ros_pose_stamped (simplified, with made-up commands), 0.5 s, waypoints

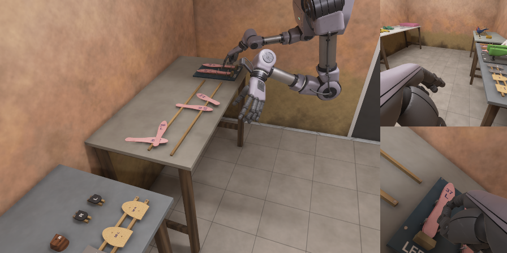R 365 -412 881, 0 0 -100, 97 -25 0, 0, tips 33 78 95, 26 110 122, 5 40 64, -11 38 59, -27 36 54. L 328 399 1053, 58 21 -79, 27 -96 -5, 96, tips 15 12 123, 26 -105 124, 5 -106 125, -16 -106 122, -40 -102 103. Base. Camera 335 1292 1628, 17 -79 -58, -99 -15 -9
right_pose: {position: {x: 0.3647, y: -0.4117, z: 0.8806}, orientation: {x: -0.792, y: -0.611, z: 0.000, w: 0.001}}
right_gripper: {position: 0.0000}
right_thumb: {thumb_x: 0.0326, thumb_y: 0.0780, thumb_z: 0.0952}
right_index: {index_x: 0.0265, index_y: 0.1103, index_z: 0.1217}
right_middle: {middle_x: 0.0050, middle_y: 0.0405, middle_z: 0.0638}
right_ring: {ring_x: -0.0112, ring_y: 0.0377, ring_z: 0.0586}
right_little: {little_x: -0.0269, little_y: 0.0363, little_z: 0.0541}
left_pose: {position: {x: 0.3284, y: 0.3993, z: 1.0530}, orientation: {x: -0.938, y: -0.123, z: -0.317, w: 0.070}}
left_gripper: {position: 0.0960}
left_thumb: {thumb_x: 0.0150, thumb_y: 0.0120, thumb_z: 0.1231}
left_index: {index_x: 0.0259, index_y: -0.1054, index_z: 0.1244}
left_middle: {middle_x: 0.0050, middle_y: -0.1062, middle_z: 0.1253}
left_ring: {ring_x: -0.0161, ring_y: -0.1064, ring_z: 0.1217}
left_little: {little_x: -0.0397, little_y: -0.1020, little_z: 0.1032}
base: {forward: 0.0000, left: 0.0000, turn_left: 0.000}

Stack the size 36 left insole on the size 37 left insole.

right_pose: {position: {x: 0.3647, y: -0.4118, z: 0.8805}, orientation: {x: -0.792, y: -0.611, z: 0.000, w: 0.001}}
right_gripper: {position: 0.0623}
right_thumb: {thumb_x: 0.0163, thumb_y: -0.0047, thumb_z: 0.1249}
right_index: {index_x: 0.0263, index_y: 0.1048, index_z: 0.1245}
right_middle: {middle_x: 0.0050, middle_y: 0.0432, middle_z: 0.0733}
right_ring: {ring_x: -0.0113, ring_y: 0.0393, ring_z: 0.0656}
right_little: {little_x: -0.0269, little_y: 0.0374, little_z: 0.0591}
